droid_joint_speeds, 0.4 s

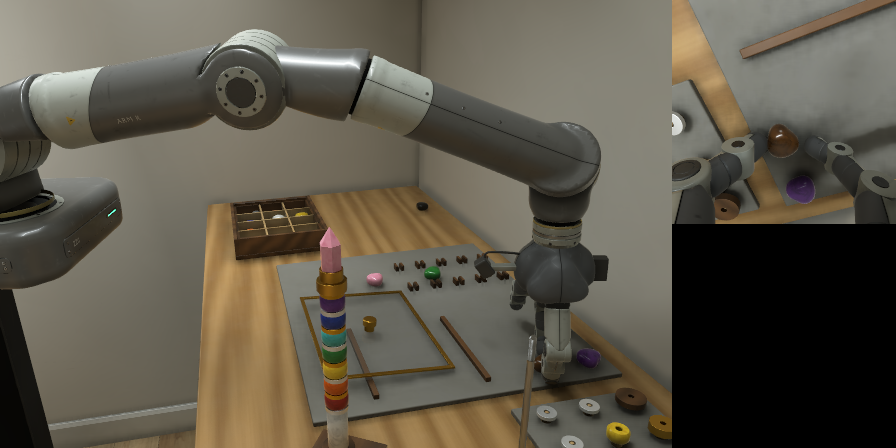R joints 10 74 11 39 -34 78 -104, 827 -78 33, 4 0 -100, 18 98 0, 36, tips 0 -28 177, 30 126 155, 0 31 179, -30 126 155. Torso joints 744. Base. Camera 555 -752 486, -3 94 -35, 100 2 -3

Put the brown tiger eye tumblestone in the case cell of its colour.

[0.00, 0.00, 0.00, 0.00, 0.00, 0.00, 0.00, 0.81, 0.000, 0.004, -0.001, 0.000, 0.000, 0.000, 0.000, -0.002, 0.002, 0.000, 0.000, 0.000, 0.000, 0.000, 0.000, 0.000]
